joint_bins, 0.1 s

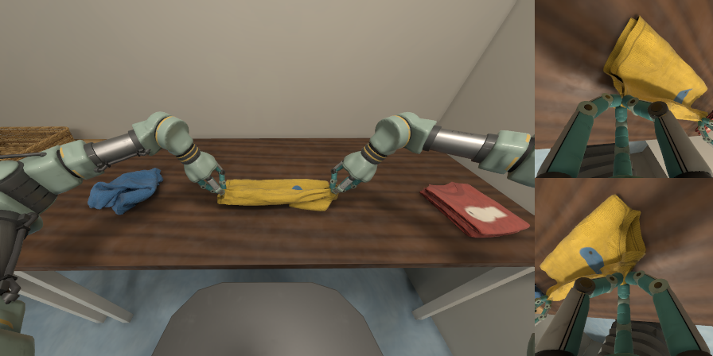R joints 105 51 -107 97 -91 75 -10, 541 -225 881, 12 37 -92, -85 -44 -29, 1, tips 0 -9 145, 8 5 147, -6 4 145. L joints 90 44 -85 99 -108 87 -1, 540 153 881, 12 -37 -92, 85 -44 29, 2, tips 0 6 147, 8 -7 147, -6 -8 145. Torso joints 247. Base. Head 0 40. Camera 111 0 1292, 76 0 -65, 0 -100 0

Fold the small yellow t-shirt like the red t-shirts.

126 130 127 132 127 126 130 74 128 128 128 128 128 128 128 128 128 125 129 127 130 129 128 129 79 128 128 128 128 128 128 128 128 128 128 128 128 128 128 128
